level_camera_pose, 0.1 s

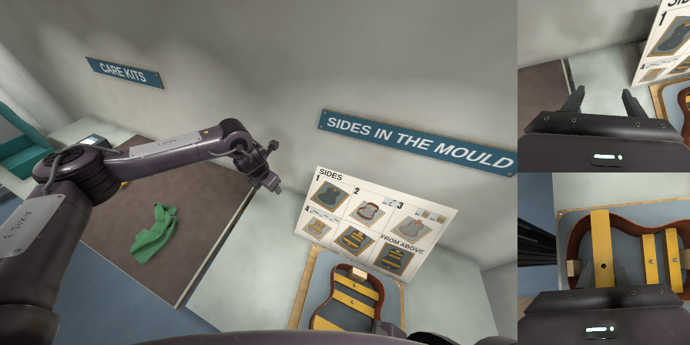R 248 657 -1, -40 90 19, 44 0 90, 33. L 39 511 413, 31 90 31, 71 0 -71, 70. Base. Camera 1563, 0 73 68, 100 0 0
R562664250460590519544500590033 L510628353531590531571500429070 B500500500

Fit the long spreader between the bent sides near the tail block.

R562667250460590519544500590000
